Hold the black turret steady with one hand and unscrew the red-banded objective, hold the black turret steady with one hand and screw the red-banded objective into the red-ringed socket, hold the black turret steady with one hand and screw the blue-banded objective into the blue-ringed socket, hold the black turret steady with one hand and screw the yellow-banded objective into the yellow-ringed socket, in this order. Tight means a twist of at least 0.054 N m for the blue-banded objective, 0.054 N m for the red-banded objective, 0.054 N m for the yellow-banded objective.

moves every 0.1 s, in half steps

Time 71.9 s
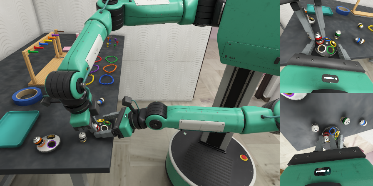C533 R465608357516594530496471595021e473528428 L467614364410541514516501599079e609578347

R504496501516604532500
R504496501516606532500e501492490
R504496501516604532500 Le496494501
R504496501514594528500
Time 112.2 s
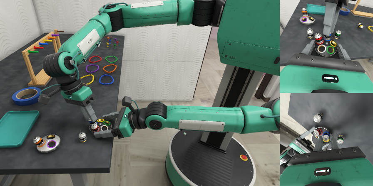C533 R461607365534594495417533545026e469536455 L467614364410541514515500599079e609578347

R504498501463394505500e501504492
R502498500461392507500
R502496500461392507500
R504498503463394505500
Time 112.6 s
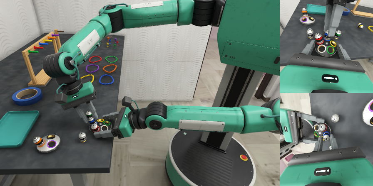C533 R461607365534594496412530465026e470537455 L467614364410541514515500599079e609578347

R504498501463394505500
R502498500461394505500
R502496500461392505500e501504494
R502496502463394505500
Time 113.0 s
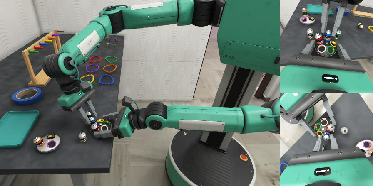C533 R461607365534594496464509407026e470538455 L467614364410541514515500599079e609578347

R504496501463394505500
R504498501461394505500
R502498500461394505500
R502498502467406506500
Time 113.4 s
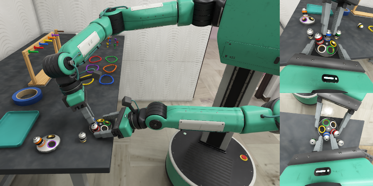C533 R461607365534594496538482409026e470540455 L467614364410541514515500599079e609578347

R504496501473424505500
R504498501484454502500
R502498500494482501500e499494492
hold
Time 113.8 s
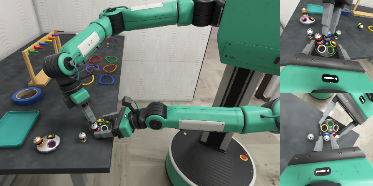C533 R461607365534594496562474426026e470540454 L467614364410541514515500599079e609578347

hold
R504496503502506500491
R504498503506516501500
R502498502516550498500
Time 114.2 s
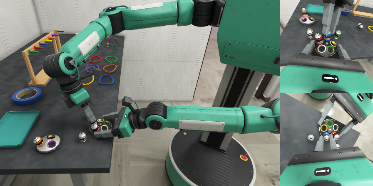C533 R461607365534594496555477419021e470539455 L467614364410541514515500599079e609578347

R502498500529584496500
R502498500537602495500
R502498502539606495500
R502498502539608495500
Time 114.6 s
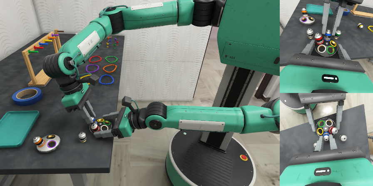C533 R461607365534594496485501401021e470539454 L467614364410541514516500599079e609578347

R502498502539608495500
R502498502537608495500
R502498502537606495500e499490496
R502498502539606495500
